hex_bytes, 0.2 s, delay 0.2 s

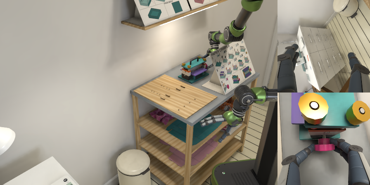R 467 946 1889, -51 85 -13, -61 -26 75, 39, tips 0 -29 144, 12 23 145, -12 32 146. L 309 857 999, -76 64 -2, 64 76 1, 126, tips 0 75 145, 12 -74 147, -12 -74 147. Base. Camera 996, -3 52 85, 100 6 0

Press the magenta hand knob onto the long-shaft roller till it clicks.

800800800800800800CF5800800800800800800800800800800800800800800800000800800800800800800800800800800800800
